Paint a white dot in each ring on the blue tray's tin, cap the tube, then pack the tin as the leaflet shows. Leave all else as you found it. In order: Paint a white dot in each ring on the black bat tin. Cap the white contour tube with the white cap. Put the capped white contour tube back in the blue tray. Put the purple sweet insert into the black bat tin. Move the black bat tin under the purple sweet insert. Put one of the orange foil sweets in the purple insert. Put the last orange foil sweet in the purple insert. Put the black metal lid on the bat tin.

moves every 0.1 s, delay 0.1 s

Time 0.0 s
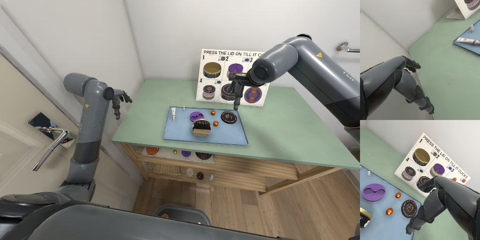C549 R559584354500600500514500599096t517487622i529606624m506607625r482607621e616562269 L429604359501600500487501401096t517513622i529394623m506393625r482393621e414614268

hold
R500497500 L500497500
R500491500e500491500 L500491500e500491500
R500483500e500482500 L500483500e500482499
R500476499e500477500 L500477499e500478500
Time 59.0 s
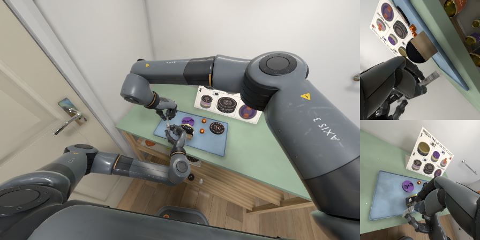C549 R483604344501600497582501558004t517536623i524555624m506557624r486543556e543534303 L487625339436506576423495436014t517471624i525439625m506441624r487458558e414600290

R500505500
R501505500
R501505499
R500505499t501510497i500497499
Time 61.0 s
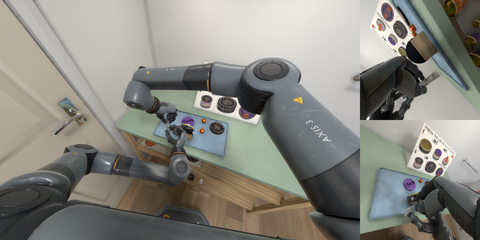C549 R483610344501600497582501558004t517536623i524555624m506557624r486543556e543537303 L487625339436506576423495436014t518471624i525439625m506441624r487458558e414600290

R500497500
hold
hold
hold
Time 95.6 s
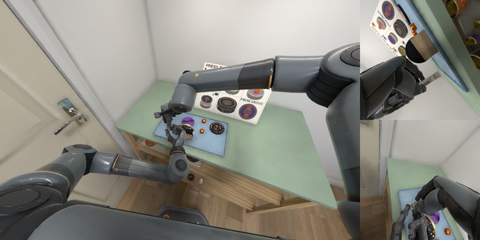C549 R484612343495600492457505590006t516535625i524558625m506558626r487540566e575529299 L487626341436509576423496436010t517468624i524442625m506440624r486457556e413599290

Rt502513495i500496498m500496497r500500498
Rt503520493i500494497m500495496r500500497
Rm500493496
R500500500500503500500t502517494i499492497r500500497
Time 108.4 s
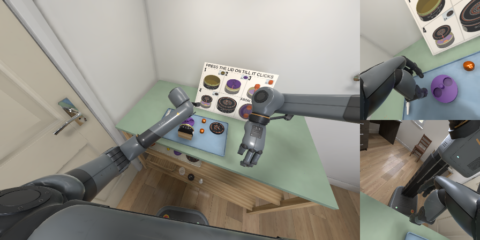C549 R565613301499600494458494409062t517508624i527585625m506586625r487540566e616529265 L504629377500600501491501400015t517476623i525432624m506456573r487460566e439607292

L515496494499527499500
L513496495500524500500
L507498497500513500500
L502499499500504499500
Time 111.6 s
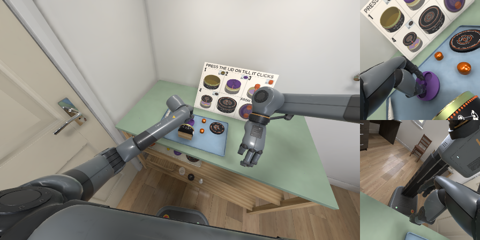C549 R565612301499600494458494409062t517508624i527585625m506586625r487540566e616529265 L512642374500600500449500414002t517467624i524442626m506456575r487460566e435608291

Lt501494498i500507497m500500499r500500499
Lt501489496i499511495m500500497r500500497
Lt502486496i499513495
Lm500500497r500500497
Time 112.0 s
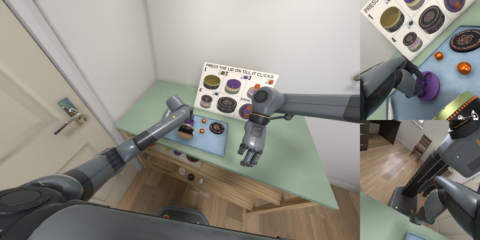C549 R565612301499600494458494409062t517508624i527585625m506586625r487540566e616529265 L512642374500600500449500414000t516466623i524444625m506456573r487460565e435608291

Lt503487496m500500497r500500497
Lm500500497
Lm500500497r500500497
hold
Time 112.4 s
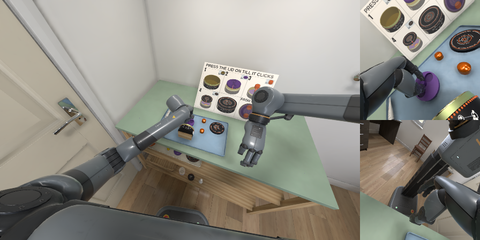C549 R565612301499600494458494409062t517508624i527585625m506586625r487540566e616529265 L512642374500600500449500414000t515466623i524443625m506456569r487460561e435608291

R497500502500502500500t500497500i500503500m500503500 L500499500m500500497r500500497
R484501514499512499500t500491500i501509500m500509500e493499512 L500494500
R471503527498522498500t500486500i501513500m500514500 L500486500
R465503533498527497500t500484499i501512500m500517500 L499479500t504488496i499513495m500500497r500499499
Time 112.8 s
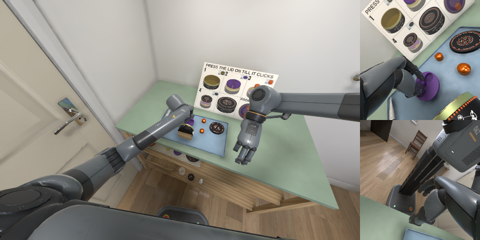C549 R558613308499600492443493418078t517500624i528594625m506594625r487540566e612529271 L512639374500600500449500414000t515465623i524443625m506456566r487460558e435607291

R464504533498527497500t500487498i501509500m500513500 L495474500
R464503532498527498500i501506499 L482468498
R464503532498528498500i501505499 L467466496m500499499r500499499
R464503533498528498500 L457466494
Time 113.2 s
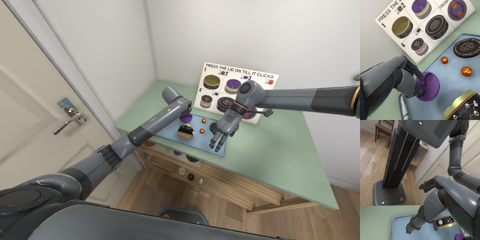C549 R544614320500599489418493444096t517488622i529603625m506606625r487540566e608532277 L506628373500600500449501414000t515465623i524443625m506456564r487459558e432606292

R463503533499528498500 L452465494
R464503533499528498500e484500515 L450465494
R465503533499528498500 L452465493
R465503533499528498500 L460471494
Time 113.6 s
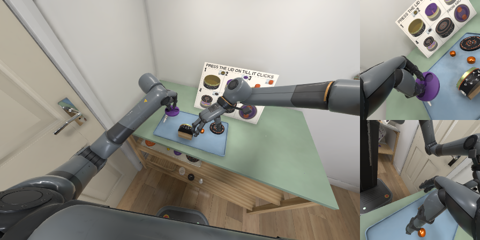C549 R529616334498599486402496483096t517487622i529606623m506607625r487540566e601533285 L485612371501600501450501414000t515465623i524443625m506455563r487458557e419603289

R464504533498528498500 L469478496
R464504533498528498500 L483488498
R467503532499526498500 L494495500
R480501519500516499500
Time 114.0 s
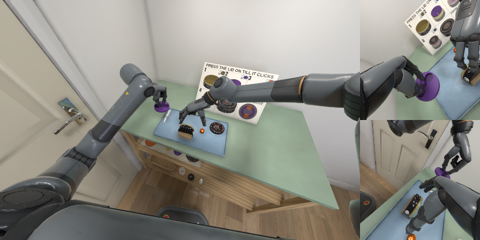C549 R513617349496598483403500524096t517487622i529606623m506607625r487540566e591534293 L475605369501600500450500414000t515465623i524443625m506455563r487458557e412601288

R493500506501506500500 L499499500500500501500
Lt505488497r500499500
hold
hold
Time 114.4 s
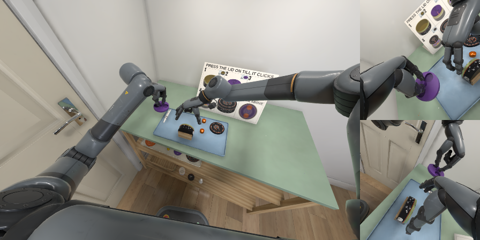C549 R509617352494599484406500533096t517487622i529606623m506607625r487540566e587533295 L474604369500600500450500414000t516466623i524443625m506455563r486457557e412600288

hold
hold
hold
hold
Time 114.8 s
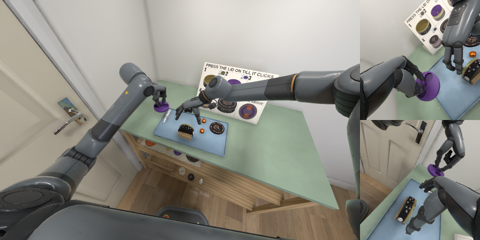C549 R509617352494599484406500533096t517487622i529606623m506607625r487540566e588533295 L474604369500600500450500414000t517466624i524443625m506455563r486457557e412600288

hold
hold
R500507499t500502501i500498501m500498500
R499515498
R498526495
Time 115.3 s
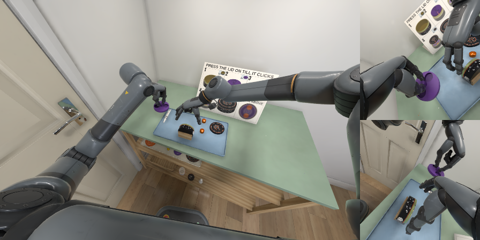C549 R509620352494599484406500533096t517487622i529605624m506606625r487540566e587535295 L474604369500600500450500414000t517466624i524443625m506455563r486457557e412600288

R498533494
R499531495
R499523496
R499515497
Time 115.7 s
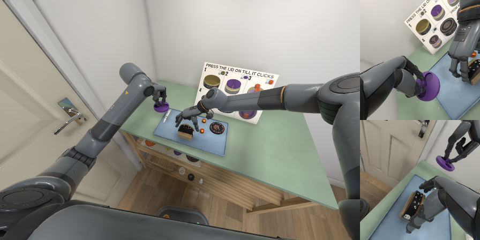C549 R509631350494599484406500533096t517489622i529604624m506605625r487540566e587541296 L474604369500600500450500414000t517466624i524443625m506455563r486457557e412600288

R499510497
R499505498
R500502499
hold
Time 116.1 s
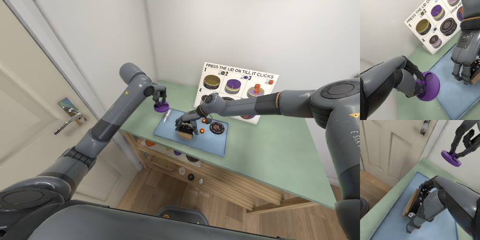C549 R508636349494599484406500533096t517489622i529604624m506605625r487540566e587544297 L474604369500600500450500414000t517466624i524443625m506455563r486457557e412600288

hold
Rt500504501m500498500
Rt500507501m500496500
R500500500t500506501m500496500
Rm500496500
